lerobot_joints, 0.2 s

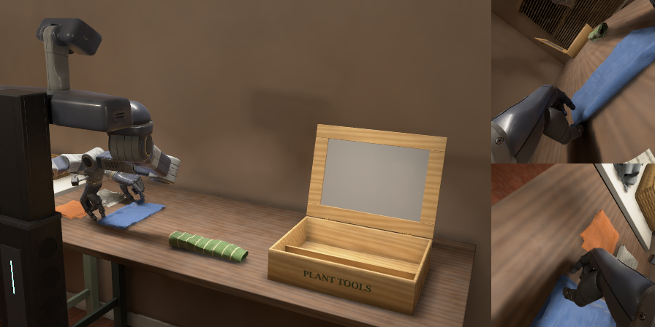R joints -20 62 -81 71 50 -74 -2, 351 188 847, 18 -39 -90, 5 92 -39, 19, tips 15 23 125, 15 71 126, 7 44 72, -10 41 63, -22 40 57. L joints 38 52 -57 41 105 -79 -111, 580 185 846, 23 -38 -90, 5 92 -38, 21, tips 15 -21 124, 15 -72 126, 7 -43 73, -10 -40 65, -22 -40 57. Torso joints 604. Base. Camera -1009 -1137 1538, 86 44 -25, 46 -89 2
{"right_j1.pos": -20.3, "right_j2.pos": 61.9, "right_j3.pos": -81.4, "right_j4.pos": 70.8, "right_j5.pos": 50.0, "right_j6.pos": -74.1, "right_j7.pos": -1.6, "right_grip.pos": 20, "right_thumb_x.pos": 15.3, "right_thumb_y.pos": 23.2, "right_thumb_z.pos": 124.6, "right_index_x.pos": 15.1, "right_index_y.pos": 70.5, "right_index_z.pos": 125.7, "right_middle_x.pos": 6.7, "right_middle_y.pos": 44.4, "right_middle_z.pos": 72.5, "right_ring_x.pos": -9.9, "right_ring_y.pos": 40.7, "right_ring_z.pos": 62.7, "right_little_x.pos": -21.8, "right_little_y.pos": 39.5, "right_little_z.pos": 56.9, "left_j1.pos": 37.6, "left_j2.pos": 52.2, "left_j3.pos": -57.1, "left_j4.pos": 41.2, "left_j5.pos": 104.6, "left_j6.pos": -79.2, "left_j7.pos": -111.0, "left_grip.pos": 22, "left_thumb_x.pos": 14.7, "left_thumb_y.pos": -21.2, "left_thumb_z.pos": 124.4, "left_index_x.pos": 15.0, "left_index_y.pos": -71.5, "left_index_z.pos": 125.7, "left_middle_x.pos": 6.6, "left_middle_y.pos": -43.0, "left_middle_z.pos": 73.3, "left_ring_x.pos": -10.0, "left_ring_y.pos": -39.9, "left_ring_z.pos": 65.0, "left_little_x.pos": -21.6, "left_little_y.pos": -39.8, "left_little_z.pos": 57.0, "t1.pos": 604.4, "forward.pos": 0.0, "left.pos": 0.0, "turn_left.pos": 0.0}

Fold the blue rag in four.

{"right_j1.pos": -21.0, "right_j2.pos": 62.3, "right_j3.pos": -81.1, "right_j4.pos": 70.2, "right_j5.pos": 50.3, "right_j6.pos": -74.2, "right_j7.pos": -1.7, "right_grip.pos": 20, "right_thumb_x.pos": 15.2, "right_thumb_y.pos": 23.8, "right_thumb_z.pos": 124.3, "right_index_x.pos": 15.1, "right_index_y.pos": 70.1, "right_index_z.pos": 125.8, "right_middle_x.pos": 6.6, "right_middle_y.pos": 44.8, "right_middle_z.pos": 73.4, "right_ring_x.pos": -9.9, "right_ring_y.pos": 40.7, "right_ring_z.pos": 63.9, "right_little_x.pos": -21.9, "right_little_y.pos": 39.7, "right_little_z.pos": 58.3, "left_j1.pos": 37.7, "left_j2.pos": 52.5, "left_j3.pos": -57.0, "left_j4.pos": 41.2, "left_j5.pos": 104.6, "left_j6.pos": -79.5, "left_j7.pos": -111.0, "left_grip.pos": 23, "left_thumb_x.pos": 14.8, "left_thumb_y.pos": -21.3, "left_thumb_z.pos": 124.6, "left_index_x.pos": 14.8, "left_index_y.pos": -72.1, "left_index_z.pos": 125.7, "left_middle_x.pos": 6.6, "left_middle_y.pos": -43.1, "left_middle_z.pos": 74.2, "left_ring_x.pos": -9.9, "left_ring_y.pos": -40.3, "left_ring_z.pos": 66.2, "left_little_x.pos": -21.5, "left_little_y.pos": -39.9, "left_little_z.pos": 58.1, "t1.pos": 604.4, "forward.pos": 0.0, "left.pos": 0.1, "turn_left.pos": 0.0}
